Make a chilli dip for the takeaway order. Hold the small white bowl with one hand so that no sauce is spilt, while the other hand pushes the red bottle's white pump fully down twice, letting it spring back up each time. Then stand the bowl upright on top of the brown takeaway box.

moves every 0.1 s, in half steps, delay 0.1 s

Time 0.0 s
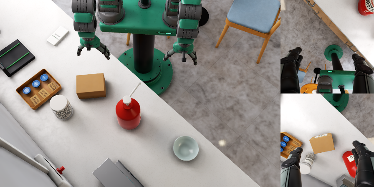C565 R441808451500600500600500492126t500425646i512574647m488574647e445732513 L548808443500600500400500508126t500575645i512426647m488426647e552732505

hold
Lt500502499i500498499m500498499
Lt500510494i500490495m500490495
Lt500519488i500480489m500480489
Lt500522483i500476484m500476484
Lt500517485i500481486m500481486
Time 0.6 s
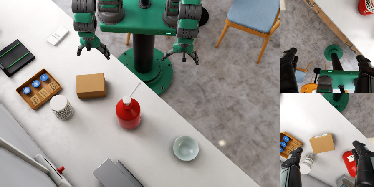C565 R441808451500600500600500492126t500425646i512574647m488574647e445732513 L547808443500600500400500508126t500589637i512412640m488412640e552732505

Lt500510491
hold
Li500498499m500498499
Lt500499500i500501500m500501500
Rt500506500i500494500m500494500 L500504492498500500500t500494505i500508505m500508505
Rt500512500i500489500m500489500 L501510478492500500500t500488510i500513508m500513508
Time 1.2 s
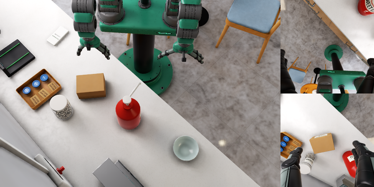C565 R441808451500600500600500492126t500425646i512574647m488574647e445732513 L547808443500600500400500508126t500602626i512398629m488398629e552732505

Rt500511500i500489500m500489500 L504520458484498501500t500488510i500512507m500512507
Rt500509499i500490499m500490499 L506532438478498501500t500498501i500502501m500502501
Rt500507500i500489500m500489500 L507540422472498501500t500490506i500510505m500510505
Rt500506500i500496500m500496500 L509544414470498501500t500497503i500503502m500503502
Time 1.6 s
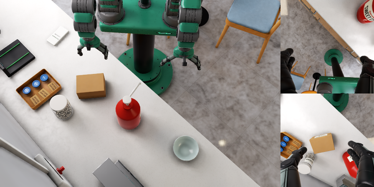C565 R441808451500600500600500492105t500438646i512560647m488560647e445732513 L548812434500600490400500507126t500591635i512411637m488411637e552734503

Rt500506500i500496500m500496500 L509546412468498501500t500493504i500506503m500506503
Rt500498500i500497500m500497500 L509548412466498501500t500502499i500498500m500498500
Rt500508501i500488500m500488500 L508546410464498501500t500497502i500501501m500501501
Rt500501500i500499500m500499500 L508548410466498501500t500489505i500507503m500507503
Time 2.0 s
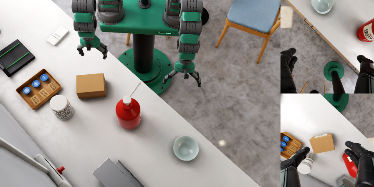C565 R441808451500600500600500492093t500444646i512554647m488554647e445732513 L550821414499595469400501505126t500586638i512415639m488415639e553739497

Rt500507500i500496500m500496500 L508548410466498501500t500500501i500501501m500501501
Rt500499499i500504500m500504500 L508544410464498501500t500505498i500497499m500497499
L508544410464498501500i500495498m500495498
L508548410466498501500
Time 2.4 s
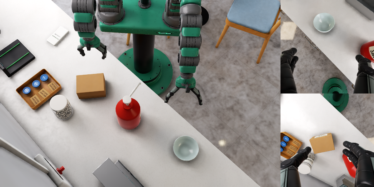C565 R441808451500600500600500492084t500449646i512549647m488549647e445732513 L551831394499585448400501504126t500584640i512416640m488416640e554748489

L507548414466498501500t500501499
L507544418468498501500
L507536432472498501500
L506528452480498501500
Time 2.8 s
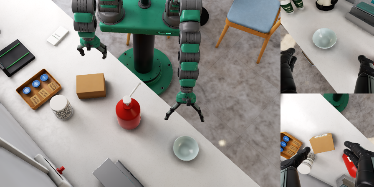C565 R441808451500600500600500492088t500446646i512552647m488552647e445732513 L553840375498571430400500503126t500587638i512414639m488414639e555759479

L503516474488500500500
hold
hold
Rt500502500 L500502498
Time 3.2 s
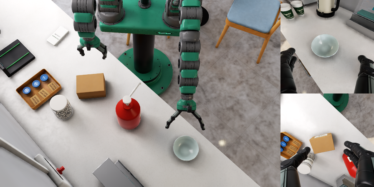C565 R441808451500600500600500492088t500446646i512552647m488552647e445732513 L553844368498565424400500502126t500587638i512414639m488414639e556765475

Rt500508500i500495500m500495500 L502510488
Rt500513500i500489500m500489500 L505522474
Ri500489500m500489500 L508538454
Ri500489500m500489500 L508548440t500497502i500503502m500503502
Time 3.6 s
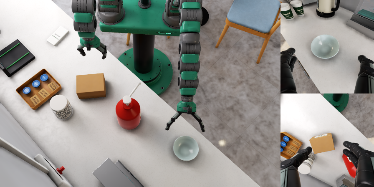C565 R441808451500600500600500492077t500454646i512547647m488547647e445732513 L554846365498565424400500502126t500587638i512414639m488414639e556767472

Rt500503500i500488500m500488500 L506546442t500495503i500505503m500505503
Rt500503500i500488500m500488500 L506544450t500495503i500505503m500505503
Rt500508500i500495500m500495500 L504538454t500496503i500505503m500505503
Rt500503500 L500536460t500497502i500504503m500504503
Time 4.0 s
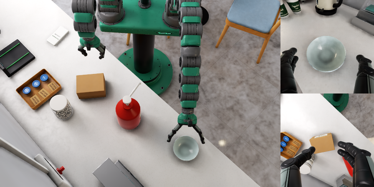C565 R441808451500600500600500492056t500460646i512533647m488533647e445732513 L555855353498565424400500502126t500583640i512418641m488418641e557778461

Rt500505499i500495499m500495499 L499530466t500497502i500504503m500504503
Rt500502500i500497500m500497500 L501520470t500496502i500505503m500505503
Rt500505500i500498500m500498500 L501514484t500496502i500506503m500506503
Rt500504500i500497500m500497500 Lt500497502i500507502m500507502
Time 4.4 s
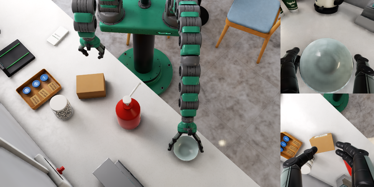C565 R441808451500600500600500492046t500466645i512529647m488529647e445732513 L555862345498565424400500502126t500579643i512422645m488422645e557786454

Rt500510498i500492498m500492498 Lt500497502i500506501m500501501
Rt500501500i500499500m500499500 L500500500t500496501i500505500
Ri500503500m500503500 Lt500501500i500504500
Rt500497501 Li500504500m500501500
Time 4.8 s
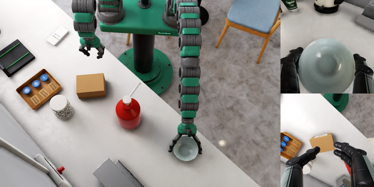C565 R441808451500600500600500492034t500473644i512524646m488524646e445732513 L555862345498564424400500502126t500576645i512430647m488424646e557786453

Li500504500
Li500504500
Lt500493502i500501500m500503501
Lt500486505i500506502m500508503
Lt500481506i500512503m500514505
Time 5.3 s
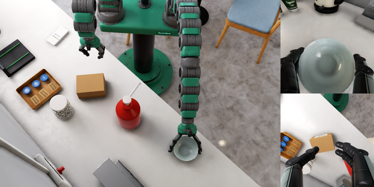C565 R441808451500600500600500492041t500470645i512529646m488529646e445732513 L555862345498564424400500502126t500576645i512434647m488426646e557786453

Lt500482505i500516503m500516505
Li500516503
Lm500514504
Rt500503500i500498500m500498500 L500500500i500516503m500513504
R506494492498498500500t500505500i500496500m500496500 L496486506m500512504
R511486484496496500500i500496500m500496500 L493470516
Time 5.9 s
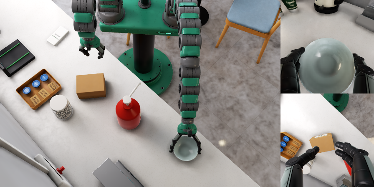C565 R441808451500600500600500492039t500472645i512528646m488528646e445732513 L555862345498565424400500502123t500573646i512436647m488430648e557786453

R521476471492494498500t500505500i500496500m500496500 L489444530
R528468459488494498500t500505500i500496500m500496500 L482428545
R536462451486492499500t500505500i500496500m500496500 L472428563500506500500
R540458442484490499500t500505500i500496500m500496500 L467442579500510500500
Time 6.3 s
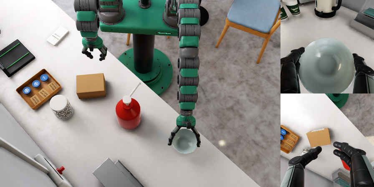C565 R446802443501600493600499497028t500478645i512523646m488523646e447731511 L552850353498564423400500503123t500573646i512436647m488429647e555777460

R542460438484490499500t500505500i500496500m500496500 L464456592500512500500
R544464436482490499500t500505500i500496500m500496500 L462466596502514500500
R547476432482488499500t500505500i500496500m500496500 L462472596502516500500
R549484430482488499500t500505500i500496500m500496500 L460472598502516500500
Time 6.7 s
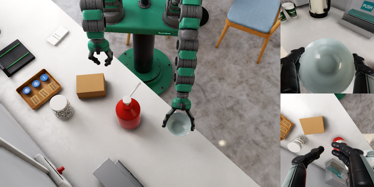C565 R455794430503598482600498505017t500484645i512518646m488518646e451732506 L545842372491564424401501512123t500573646i512436647m488429647e555764476

R549492428480490499500t500505500i500496500m500496500 L460472598502516500500
R547500430480490497500t500505500i500496500m500496500 L460470598502516502500
R547504430482490497500t500505500i500496500m500496500 L462472598502516502500
R549506428482490499500t500505500i500496500m500496500 L460470596502516500500
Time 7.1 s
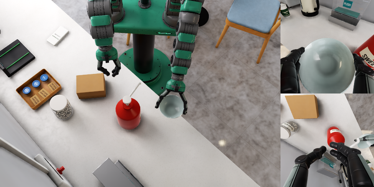C565 R466793414506595471599498513007t500490645i512514646m488514646e456736498 L536836393483564425402500522123t500573646i512436647m488429647e558755493

R549506428482490499500t500504500i500496500m500496500 L458472596502516500500
R547508430482490499500i500496500m500496500 L458470592502516500500
R543508434484490499500i500496500m500496500 L449476578502512500500
R540504442486492499500i500495500m500495500 L440482558502510502500
